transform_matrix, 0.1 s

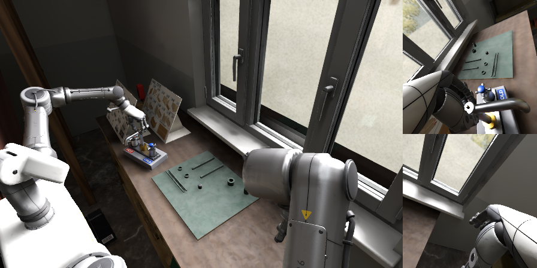R 454 -481 1224, 0 1 -100, 88 -48 0, 104, tips 9 -10 133, 25 112 135, 7 113 135, -11 113 131. L 591 483 965, -1 3 -100, -54 84 3, 18, tips 16 -33 134, 26 -66 135, 7 -67 135, -12 -47 60. Base. Camera 101 -566 1690, 55 61 -57, 71 -70 -5
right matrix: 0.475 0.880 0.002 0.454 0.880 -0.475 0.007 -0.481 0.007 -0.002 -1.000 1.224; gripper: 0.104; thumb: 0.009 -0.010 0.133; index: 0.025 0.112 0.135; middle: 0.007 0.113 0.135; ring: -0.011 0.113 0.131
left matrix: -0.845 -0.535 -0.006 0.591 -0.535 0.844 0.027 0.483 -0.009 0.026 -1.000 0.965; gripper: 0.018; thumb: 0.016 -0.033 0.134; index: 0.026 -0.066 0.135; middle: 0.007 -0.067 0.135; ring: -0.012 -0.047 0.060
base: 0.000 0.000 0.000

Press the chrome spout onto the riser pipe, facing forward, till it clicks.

right matrix: 0.475 0.880 0.002 0.454 0.880 -0.475 0.008 -0.481 0.007 -0.002 -1.000 1.224
left matrix: -0.845 -0.535 -0.008 0.590 -0.535 0.844 0.027 0.483 -0.007 0.027 -1.000 0.959; gripper: 0.003; thumb: 0.016 -0.063 0.122; index: 0.023 -0.052 0.130; middle: 0.006 -0.052 0.128
